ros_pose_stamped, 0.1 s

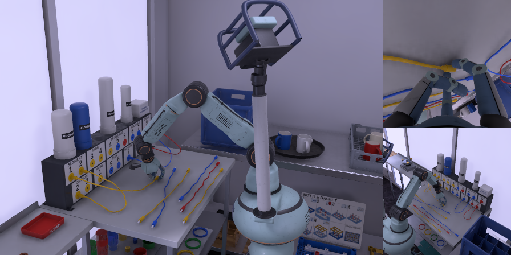R 494 -22 13, -2 -47 -88, -4 -88 47, 29, tips 0 28 103, 17 9 146, -17 9 147. Base. Camera -283 1545 889, 33 -88 -33, -93 -36 2
pose: {position: {x: 0.4944, y: -0.0222, z: 0.0129}, orientation: {x: 0.970, y: -0.020, z: -0.007, w: 0.243}}
gripper: {position: 0.0288}
thumb: {thumb_x: 0.0000, thumb_y: 0.0284, thumb_z: 0.1026}
index: {index_x: 0.0170, index_y: 0.0095, index_z: 0.1465}
middle: {middle_x: -0.0171, middle_y: 0.0091, middle_z: 0.1466}
base: {forward: 0.0000, left: 0.0000, turn_left: 0.000}

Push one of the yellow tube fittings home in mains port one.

gripper: {position: 0.0217}
thumb: {thumb_x: 0.0000, thumb_y: 0.0283, thumb_z: 0.1020}
index: {index_x: 0.0090, index_y: 0.0045, index_z: 0.1465}
middle: {middle_x: -0.0081, middle_y: 0.0051, middle_z: 0.1467}
base: {forward: 0.0001, left: 0.0000, turn_left: 0.000}
